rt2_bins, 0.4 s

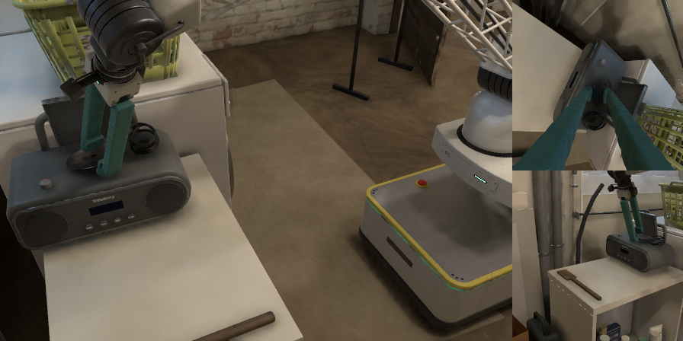R 1191 -53 183, 18 -52 -83, 27 -79 55, 40. Camera 1189 806 738, -30 -73 -61, -92 39 -2

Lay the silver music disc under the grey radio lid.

0 126 135 126 158 137 127 202
